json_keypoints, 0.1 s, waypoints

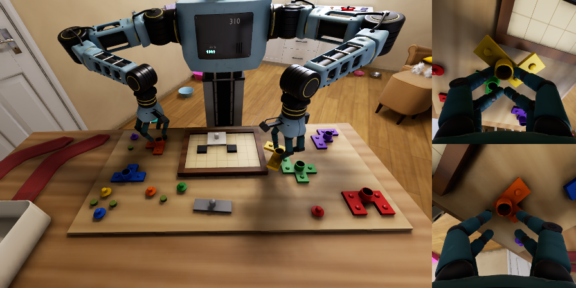R 306 -271 68, -9 -10 -99, 72 -70 0, 38, tips 19 -27 131, 19 27 131, -19 27 131, -19 -27 131. L 445 175 93, -1 5 -100, -97 -24 0, 24, tips 19 20 130, 19 -21 130, -19 -7 127, -19 7 127. Base. Camera 881 -23 522, -74 -3 -67, 0 100 -4
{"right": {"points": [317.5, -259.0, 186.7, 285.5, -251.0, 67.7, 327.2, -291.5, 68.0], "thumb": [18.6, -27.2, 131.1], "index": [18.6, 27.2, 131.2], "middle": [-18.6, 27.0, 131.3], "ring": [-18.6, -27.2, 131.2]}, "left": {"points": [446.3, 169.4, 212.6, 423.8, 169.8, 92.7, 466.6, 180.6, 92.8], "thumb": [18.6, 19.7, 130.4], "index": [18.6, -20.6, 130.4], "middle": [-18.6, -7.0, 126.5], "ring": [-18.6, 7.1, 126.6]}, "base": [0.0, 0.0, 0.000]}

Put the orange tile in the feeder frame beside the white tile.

{"right": {"points": [317.1, -260.1, 187.0, 285.3, -250.7, 68.0, 327.0, -291.3, 67.9], "thumb": [18.6, -26.8, 131.3], "index": [18.6, 26.7, 131.4], "middle": [-18.6, 26.9, 131.4], "ring": [-18.6, -26.7, 131.4]}, "left": {"points": [443.1, 123.9, 212.6, 429.1, 131.1, 92.7, 458.5, 126.5, 92.7], "thumb": [18.6, 9.3, 127.2], "index": [18.6, -4.7, 124.6], "middle": [-18.6, -4.8, 125.2], "ring": [-18.6, 5.1, 125.5]}}
